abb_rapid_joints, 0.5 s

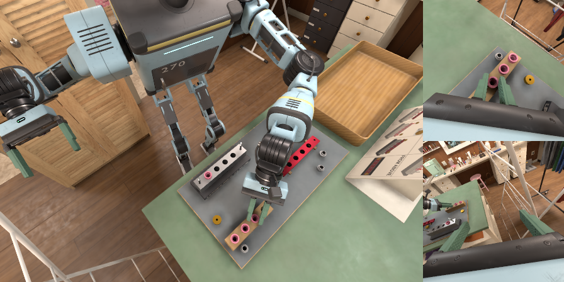R joints -11 51 79 143 -95 70 15, 363 -457 249, 87 12 -48, 9 -99 -8, 110. L joints 107 11 -81 69 -114 50 14, 685 -56 64, 46 -48 -74, -72 -69 0, 23. Torso joints 361. Base. Camera 761 -201 702, -48 20 -85, 46 89 -5
T_ROB_R: MoveAbsJ [-11.5,51.1,79.3,143.1,-95.0,69.7,14.7], vmax, fine, tool0;
T_ROB_R: g_MoveTo 110.0;
T_ROB_L: MoveAbsJ [107.2,11.0,-81.2,69.1,-113.7,50.1,13.9], vmax, fine, tool0;
T_ROB_L: g_MoveTo 22.7;
Set_torso [361.2];
Set_base [0.0,0.0,0.0];

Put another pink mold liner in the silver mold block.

T_ROB_L: MoveAbsJ [111.7,13.3,-79.4,77.6,-113.5,56.7,19.9], vmax, fine, tool0;
T_ROB_L: g_MoveTo 0.0;
